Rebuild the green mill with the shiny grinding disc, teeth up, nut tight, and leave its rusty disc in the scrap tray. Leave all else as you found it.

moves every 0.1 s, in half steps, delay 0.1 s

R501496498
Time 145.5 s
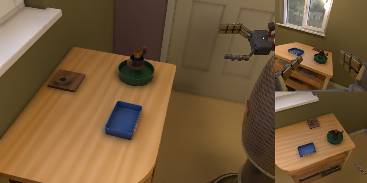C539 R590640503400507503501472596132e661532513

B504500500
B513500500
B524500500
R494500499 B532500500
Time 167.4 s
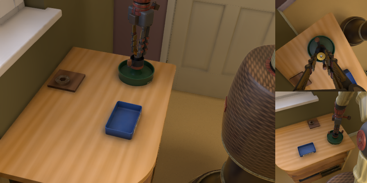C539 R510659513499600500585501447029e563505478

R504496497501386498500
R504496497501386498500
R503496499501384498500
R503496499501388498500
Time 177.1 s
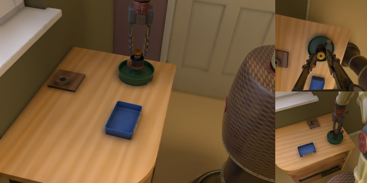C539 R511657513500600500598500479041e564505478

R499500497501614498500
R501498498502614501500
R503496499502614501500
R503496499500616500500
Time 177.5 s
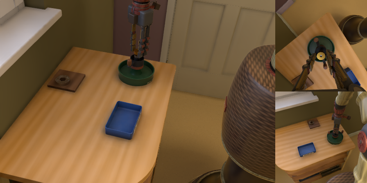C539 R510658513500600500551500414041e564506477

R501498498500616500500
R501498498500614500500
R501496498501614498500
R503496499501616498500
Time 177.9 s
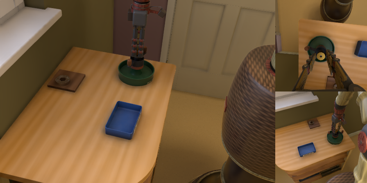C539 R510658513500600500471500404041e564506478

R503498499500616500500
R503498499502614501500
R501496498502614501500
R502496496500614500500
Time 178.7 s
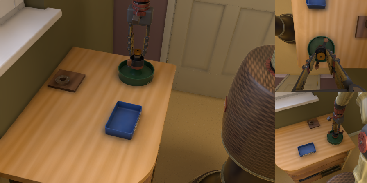C539 R510658513500600500408500539041e564506478

R503496499503614499500
R501496498500614500500
R501498498500616500500
R503498499500616500500
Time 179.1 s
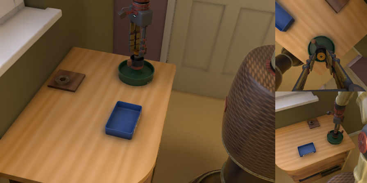C539 R510658513500600500466500594041e564506478

R501498498503610499482
R501496498502590501500
R502496496500564500500
R503496499500534500500
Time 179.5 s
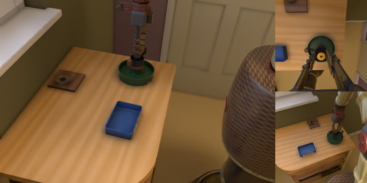C539 R510658513500600500531500595041e564506478

R500496500500506500500
R501496498500474500500
R501496498500448500500
R503496499500420500500
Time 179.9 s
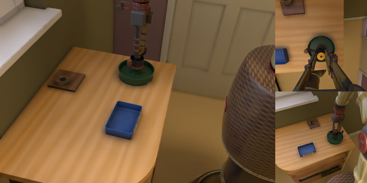C539 R510658513500600500518500598030e564506478

R501496498500400500500
R501496498500392500500
R501496498499390502490
R501496498499390502500
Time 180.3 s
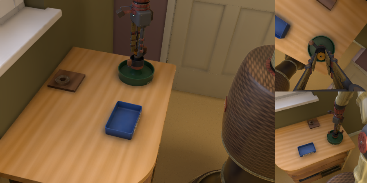C539 R510658513500600500446500584030e564506477

R501496498500390500500
R501496498498390499500
R501496498498388499500
R501496498498388499500
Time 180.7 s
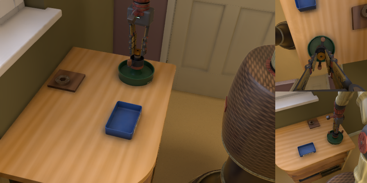C539 R510658513500600501402500519029e564506477

R501496498498390499500
R501496498498390499500
R501496498498390499500
R501496498498390499500
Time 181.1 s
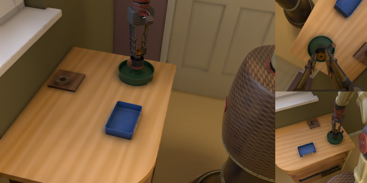C539 R510658514500600501418500443029e564506477

R502496496498390499500
R502496496498390499500
R502496496499390497500
R502496496499390497500
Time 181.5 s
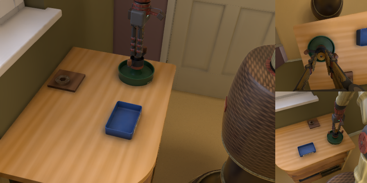C539 R510658514499600501483501401029e564506477

R502496496499388497500
R502496496499388497500
R502496496499390497500
R502496496499390497500
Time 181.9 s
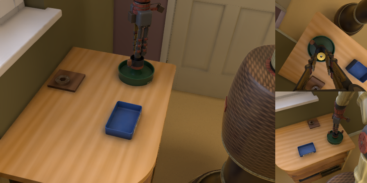C539 R510658514499600500551501414029e564506477

R502496496499390497500
R502496496499390497500
R502496496501390498500
R502496496501388498500
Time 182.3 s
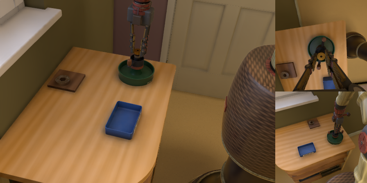C539 R510658514499600500599501486029e564506477

R502496496501390498500
R504496497501402498500
R504496497501416498500
R504494497501438498500
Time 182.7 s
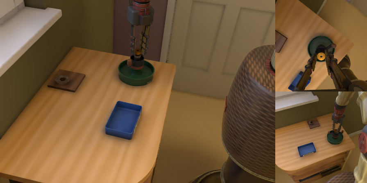C539 R510658513500600500584500554029e564506477

R504492497501456498500
R504490497501476498500
hold
hold
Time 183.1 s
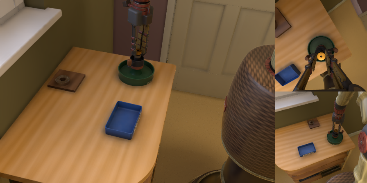C539 R510658513500600500571500571029e565506477

R502496496500500500500
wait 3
R501496498500500500500
hold
hold
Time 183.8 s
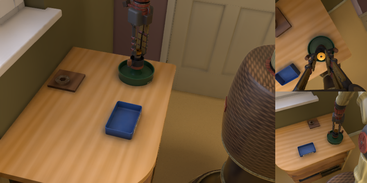C539 R510658513500600500570500571029e564506477

hold
R501496498500502500511
R501494498500504500500
R503492499501510498500
R503490499501530498500
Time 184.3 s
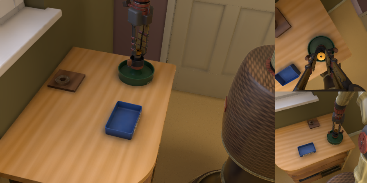C539 R510658513500600500573500569029e564506477

R504490497501554498500
R504490497501582498500
R504490497501604498500
R504490497500614500500
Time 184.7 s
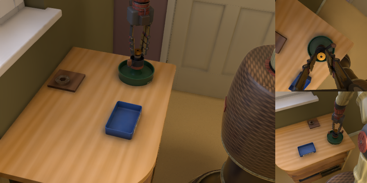C539 R511658513501600500598499521040e564506477

R498490499502616501500
R496492500502616501500
R499498497501614498500
R502500496501614498500
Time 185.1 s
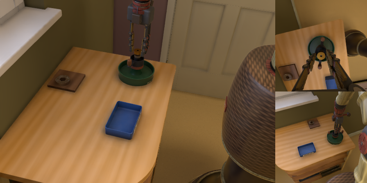C539 R510657513500600500581500442040e564506477

R503498499500616500500
R503496499500616500500
R503496499500614500500
R501498498502614501500
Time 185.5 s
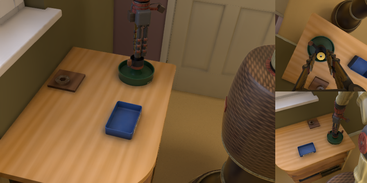C539 R510657513500600500512500401040e564506477

R501498498502616501500
R501498498500616500500
R503496499500614500500
R503498499500614500500
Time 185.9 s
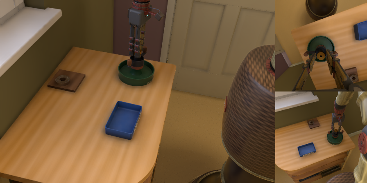C539 R510658513500600500434500425040e564506477

R503496499500614500500
R502498496500616500500
R501496498501616498500
R501498498501614498500
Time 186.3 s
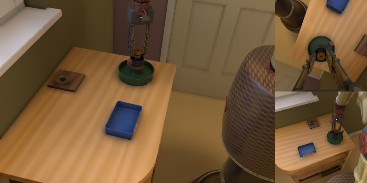C539 R510658513500600500400500498040e564506477

R501496498502614501500
R503498499502614501500
R503496499500616500500
R501498498500616500500
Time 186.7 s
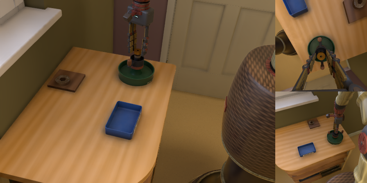C539 R510658513500600500431500573040e564506477

R501496498502614501500
R501496498502614501500
R501496498500610500482
R501498498500590500500
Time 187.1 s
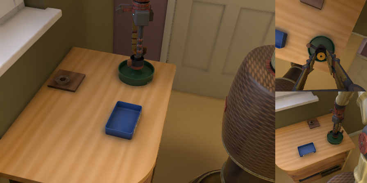C539 R510658513500600500506500600040e564506477

R501498498500566500500
R503496499500534500500
R503496499500504500500
R501496498500474500500
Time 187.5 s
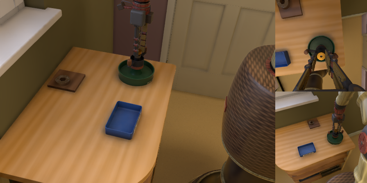C539 R510658513500600500534500594030e564506477

R501496498500448500500
R501496498500420500500
R501496498500400500490
R501496498500392500500
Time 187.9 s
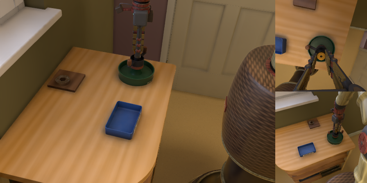C539 R510658513501600500482500598030e564506477

R501496498499390502500
R501496498499390502500
R501496498500390500500
R501496498500390500500
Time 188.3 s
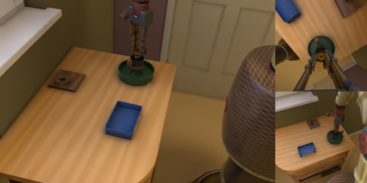C539 R510658513501600501417500556029e564506477

R501496498497390501500
R501496498497390501500
R501496498500390500500
R502496496500388500500
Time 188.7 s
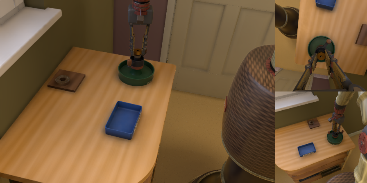C539 R510658514500600500402500480029e564506477

R502496496500388500500
R501496498497390501500
R502496496498390499500
R502496496500390500500
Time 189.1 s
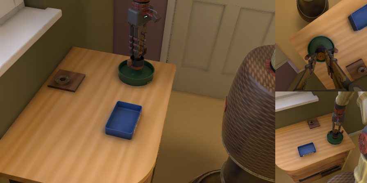C539 R510658514500600500446500416029e564506477

R502496496500390500500
R502496496500390500500
R502496496498390499500
R504496497498390499500
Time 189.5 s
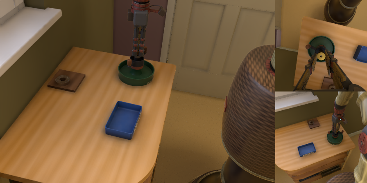C539 R510658513500600501523500403029e564506477

R504496497498390499500
R504496497499388502500
R502496496499388502500
R502496496500390500500
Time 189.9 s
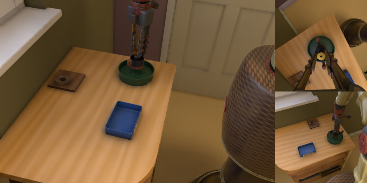C539 R510658513500600500586500449029e565506477

R503496499500390500500
R503496499498390499500
R503496499498392499500
R501496498500402500500
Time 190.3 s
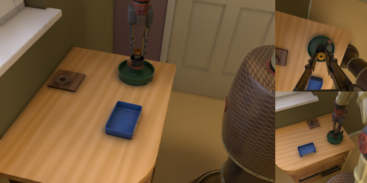C539 R510658513500600500597500525029e564506477

R501494498500416500500
R501492498500436500500
R501490498500456500500
R503492499500478500500
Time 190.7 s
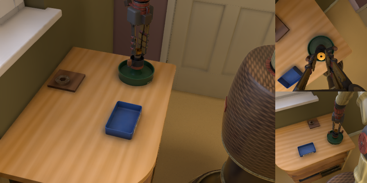C539 R510657513501600500574499568029e565506477

hold
hold
hold
R501488498
R499480497
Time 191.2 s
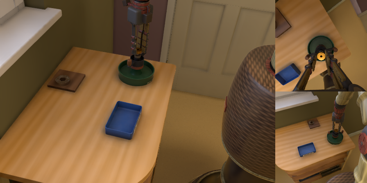C539 R510656513501600500572499570029e565506477

R491470495502504501500
R482468490500512500500
R466474486500520500500
R451486480500528500500
